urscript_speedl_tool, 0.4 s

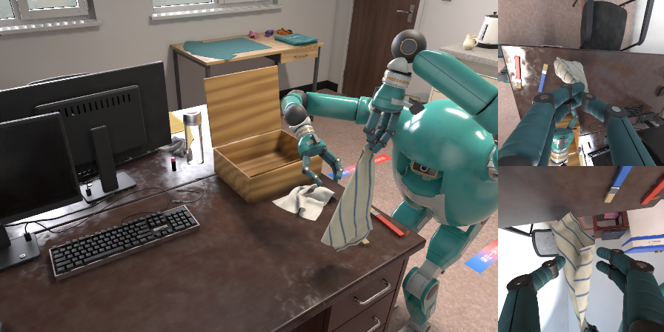R 238 604 952, 37 54 -76, 90 0 43, 46, tips 0 -32 146, 12 31 147, -12 31 147. L 304 421 821, -21 97 -14, -80 -25 -54, 0, tips 0 -3 143, 12 -3 146, -12 -4 147. Base. Camera 810, 0 51 86, 100 -1 0

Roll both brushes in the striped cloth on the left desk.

speedl(in_tool([0.000, 0.000, 0.000, 0.00, 0.00, 0.00]), a=5) # right
rq_move(162) # right
set_thumb([0.000, 0.000, 0.000]) # right
set_index([0.000, 0.000, 0.000]) # right
set_middle([0.000, 0.000, 0.000]) # right
speedl(in_tool([0.000, 0.000, 0.000, 0.00, -0.02, 0.06]), a=5) # left
rq_move(255) # left
set_thumb([0.000, 0.000, 0.000]) # left
set_index([0.000, 0.000, 0.000]) # left
set_middle([0.000, 0.000, 0.000]) # left
set_base([0.000, 0.000, 0.000])
